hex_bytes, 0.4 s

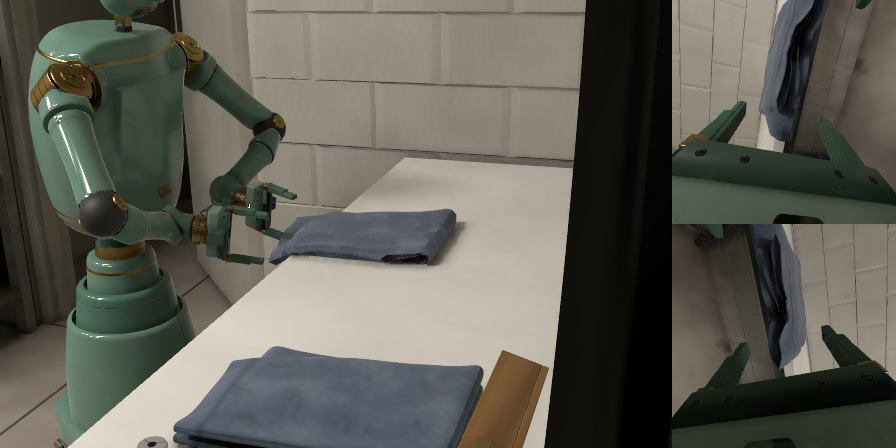R -197 691 1874, 98 15 -11, 15 -99 0, 100. L -138 690 2009, 80 15 -58, -12 99 9, 100. Base. Camera 700, -1 33 94, 100 4 0

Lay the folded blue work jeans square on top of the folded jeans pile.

805801A877677F48141758107F4A908947F77FF165800800800
